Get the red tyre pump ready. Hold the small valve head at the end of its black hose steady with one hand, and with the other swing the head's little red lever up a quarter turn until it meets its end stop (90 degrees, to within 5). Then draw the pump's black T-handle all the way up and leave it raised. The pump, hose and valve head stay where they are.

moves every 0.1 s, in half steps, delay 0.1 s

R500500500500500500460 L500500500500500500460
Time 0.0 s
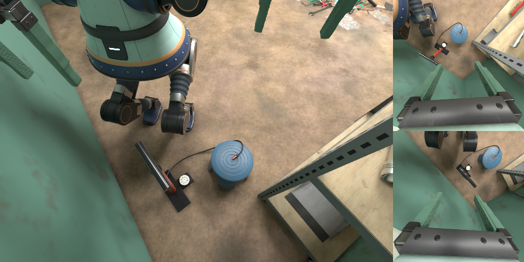C563 R437558303500600500598500479080e386528342 L532546312500600501598500479080e550518374

R507508499502504499460 L501512502500502500460
R517520498505508496460e507502499 L504528505500504500460e507506517
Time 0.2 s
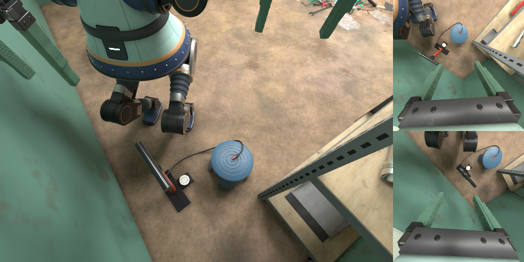C563 R438559303501600500598500478065e386529342 L532547312500600501598500479069e551518374

R531538496509514492460e513504499 L508552509498508501467e511508533
R544552496514520488460e519514494 L510572515498512501500e513512545
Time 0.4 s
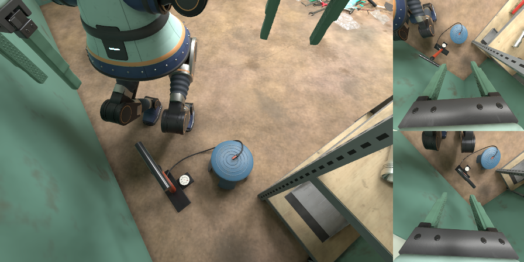C563 R441563303503600504596498473047e387529342 L533552313500600500597500476051e552519377

R554566495517524486460e519532486 L516592518497514503500e523530544
R556576494518526484462 L517602520497514503500e536552538
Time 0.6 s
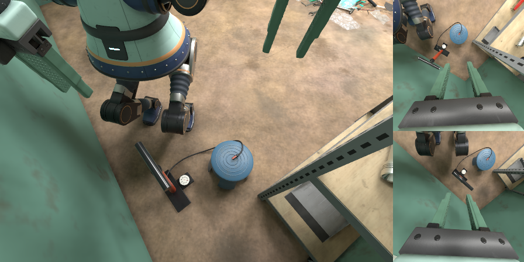C563 R447570302509599509593495465029e390532340 L535562315499600499596501471036e554522382

R556580497518528484500 L516604518497516503500e539564530
R554582498518528484500 L513604518497516500500e532560530
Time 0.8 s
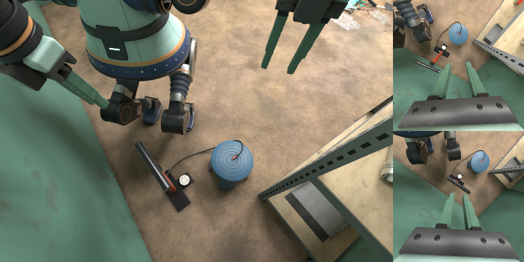C563 R453579302516598515589493455011e391538338 L537574317497600498594502466036e559529385

R548582500518528484500 L514604519497516500500e521546533
R545584500517528483500 L514604519498516501500e512530535
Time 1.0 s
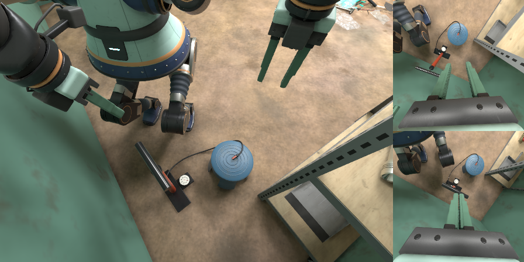C563 R458588302523595519583491445000e392544336 L538585319497600497592501460036e561534389

R541586501517530483500 L514606519497516503500
R537586502518530484500 L514606519497514503500
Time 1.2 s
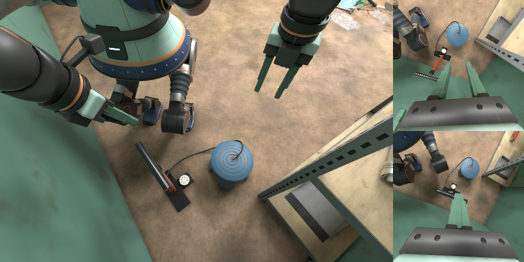C563 R463597302531592522576490436000e390550334 L539596321496600496589502455036e562536392

R534588505520528483500 L514606519498516501500
R532588506520528483500 L514606519497516500500
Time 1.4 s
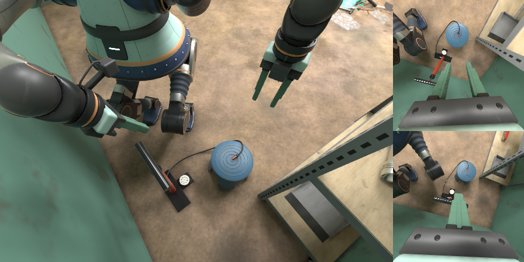C563 R467607303539588525568491427000e388558333 L541608323495600496586502450036e562538394

R527590506518528484500 L514606519497516500500
R524588509517528483500 L514604519497516503500
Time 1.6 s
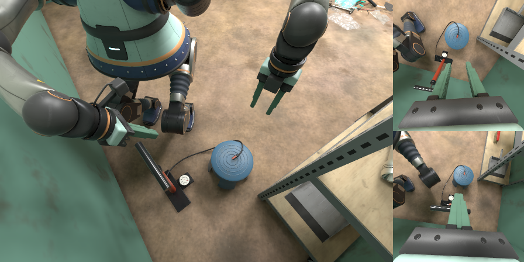C563 R470616303547584527559492420000e386565332 L542620325494600495583502444036e562539395

R521590511517530483500 L513608518497516503500
R515590511518530484500 L512606516497514500500
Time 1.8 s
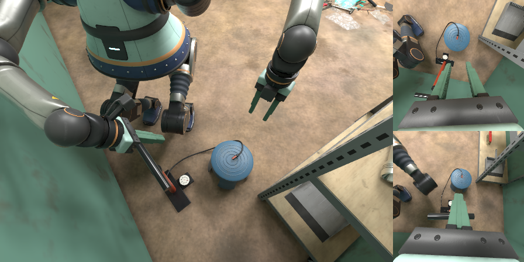C563 R472626305555579526550494413000e383573333 L544631327492600494580503439036e563540393

R512586511517526486500 L512606516497516500500
R508576509514520488500 L512606516496516501500
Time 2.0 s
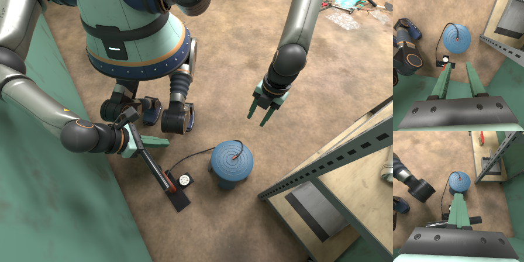C563 R473636306562574525540497409000e381581334 L545643329492599494576502435036e564542390

R505562509509514492500 L510608515497516503500
R501544507 L509606513497516503500
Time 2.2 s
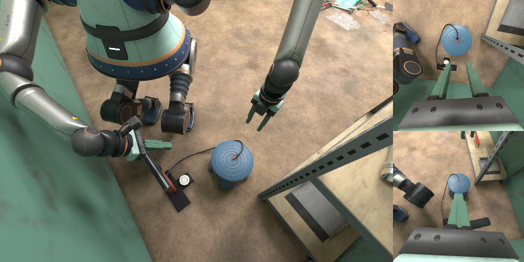C563 R474643307566571525535500406000e380587336 L546655331490599493572502430036e566546385

R498524504 L508604515496516501500
R500510500 L508604515497514500500
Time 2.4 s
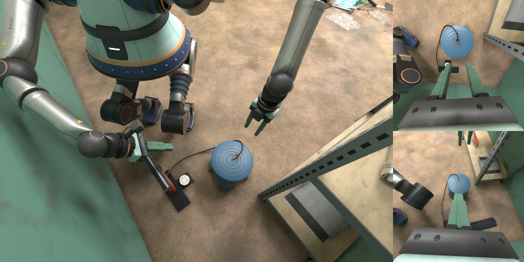C563 R474646308566571524535500406000e380588336 L547666332489599492567502426036e567551380

R500502500 L508606512497514500500
L508608512496516501500
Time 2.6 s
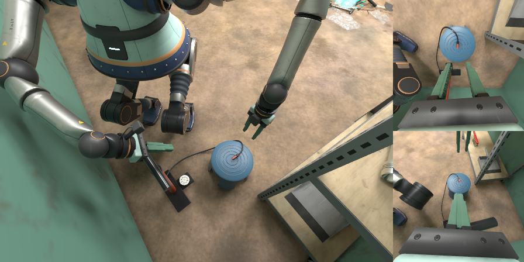C563 R474646308566571524535500406000e380589336 L548678334488599492563501423036e567558374

L505606512497516503500
L502606509498516501500
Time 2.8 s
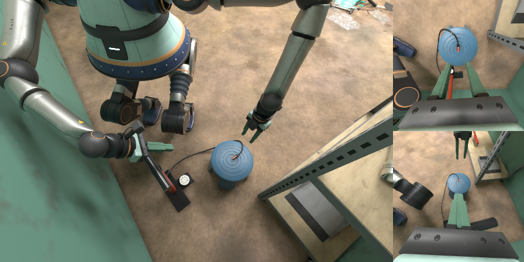C563 R474646308566571524535500406000e380589336 L548690335486599492558501419036e567565368

L502604506497514500500
L501602504497510500500
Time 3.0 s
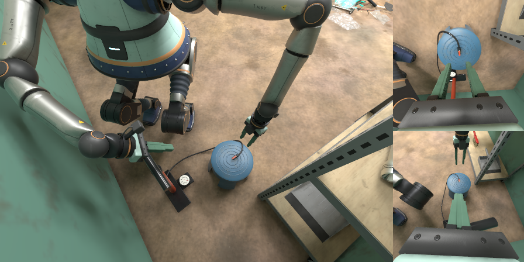C563 R474646308566571524535500406000e380588336 L548701336485599492554501416036e565575363

L500596500497506500500
L499588498
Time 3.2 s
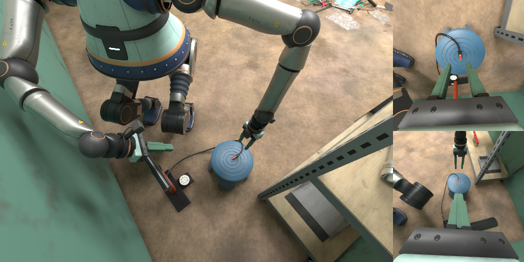C563 R474646307566571524535500406000e380588336 L548712336485598491552500414036e562584360

L500574500
L499552498
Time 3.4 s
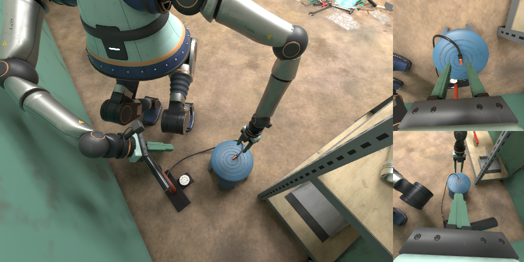C563 R474646307566571524535500406000e380588336 L547720336485598491552500414036e559592361

L499528498e486528493
L500510500e493508492
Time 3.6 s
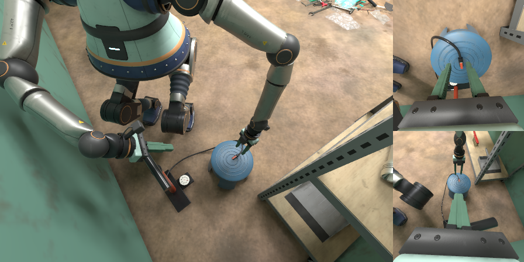C563 R474646308566571524535500406000e380589336 L547724336485598491552500414036e558596360

hold
hold
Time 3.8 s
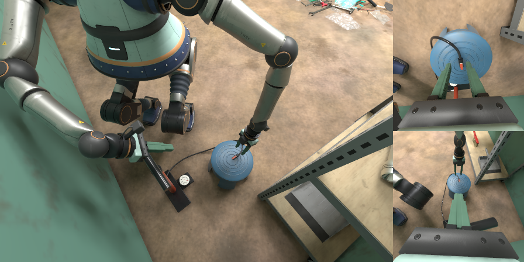C563 R474646308566571524535500406000e380588336 L547724336485598491552500414036e557596360

hold
L496516493500496500500
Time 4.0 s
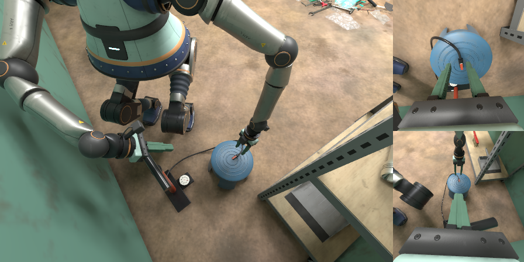C563 R474646308566571524535500406000e380588336 L547724336485598491552500414036e557596360

L492534485500492500500
L491546487501492502500
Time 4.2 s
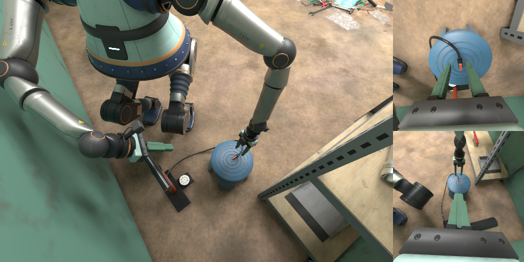C563 R474646308566571524535500406000e380588336 L546727334485598490554500416036e555600360

L494548490500494500500
L495542494
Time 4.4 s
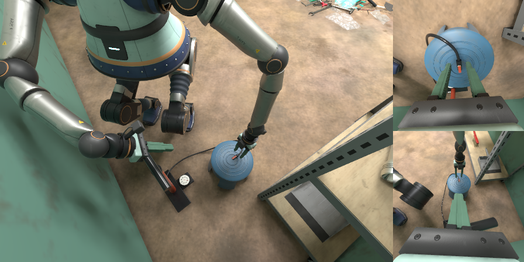C563 R474646308566571524535500406000e380588336 L546733333485598490556500417036e552606361

L496530495500500500464
L499516498
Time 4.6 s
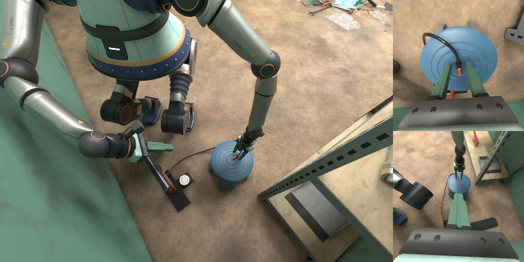C563 R474646308566571524535500406000e380588336 L545736333485598490556500417035e549610362

hold
hold
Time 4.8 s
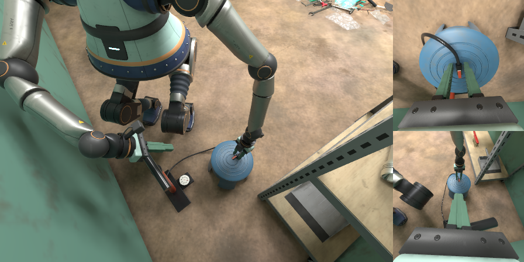C563 R474646308566571524535500406000e380588336 L545737333485598490556500417017e548611362

hold
hold
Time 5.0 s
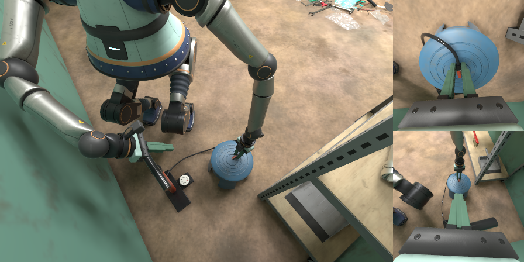C563 R474646308566571524535500406000e380588336 L545737333485598490556500417013e548610362

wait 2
L499484498
L497464497
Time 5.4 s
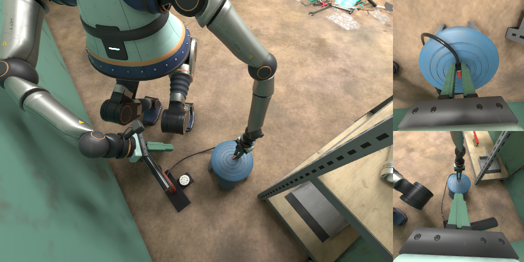C563 R474646308566571524535500406000e380588336 L545737333485598490556500417013e549609362

L490438495498500501500
L478422493498502504500
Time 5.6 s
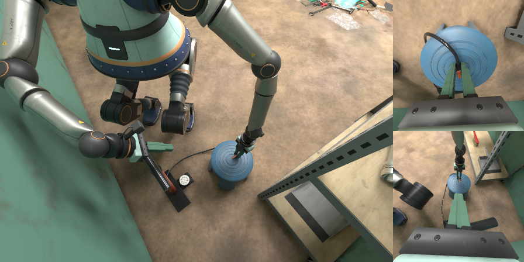C563 R474646308566571524535500406000e380588336 L545732332485598490556500417013e553602359

L470410489498506507500e536408468
L458406486495508510500
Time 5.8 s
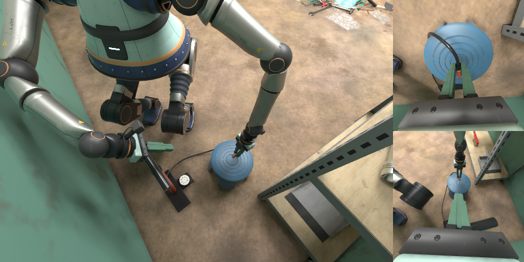C563 R474646308566571524535500406000e380589336 L542722331484598489555500416013e557592356

L451408487496506511500
L444410485496506511500
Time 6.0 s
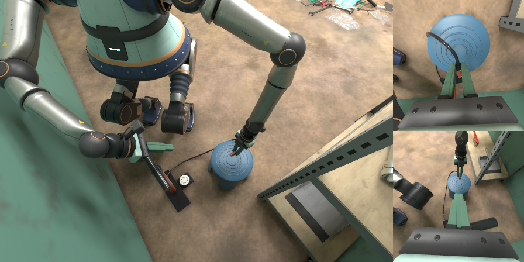C563 R474646308566571524535500406000e380589336 L538712330480597488552500415013e560583355

L439412482495508510500
L438416480495508510500
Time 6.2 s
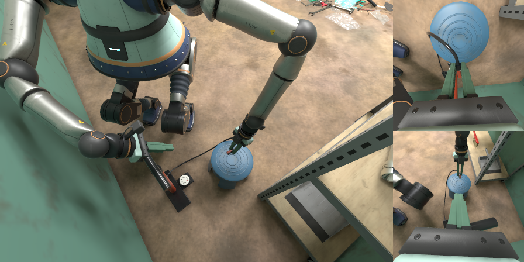C563 R474646308566571524535500406000e380589336 L532702328476596487550501414013e563577358

L436418479495508510500
L435418477496508511500
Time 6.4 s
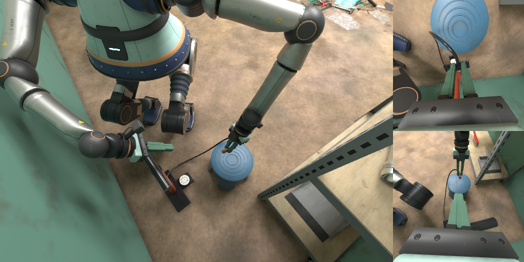C563 R474646308566571524535500406000e380589336 L525693326472595486548501412013e565573361

L434420476496508511500
L431422476495508510500
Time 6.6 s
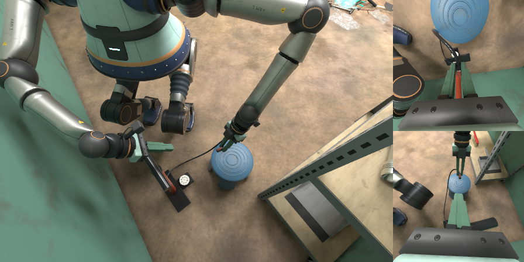C563 R474646308566571524535500406000e380589336 L518684323468594485545501411013e566570364

L429424477494508511500
L431424476494508511500
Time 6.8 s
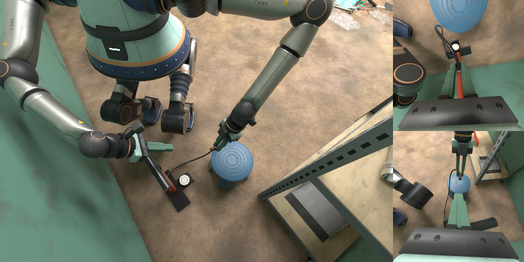C563 R474646308566571524535500406000e380589336 L510676321465592484542501409013e566568365

L429424474496508511500
L431426476496506511500
